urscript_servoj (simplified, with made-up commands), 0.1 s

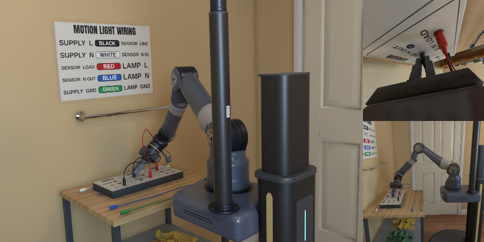R joints 16 64 71 55 64 -126, 607 13 62, 16 72 -68, -97 23 1, 12. Torso joints 486. Base. Camera -751 886 516, 75 -64 -15, -65 -76 -4
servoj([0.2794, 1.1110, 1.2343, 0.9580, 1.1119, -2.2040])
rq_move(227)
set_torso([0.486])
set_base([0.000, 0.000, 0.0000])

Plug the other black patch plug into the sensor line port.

servoj([0.2761, 1.1293, 1.2339, 0.9575, 1.0896, -2.2157])
rq_move(255)
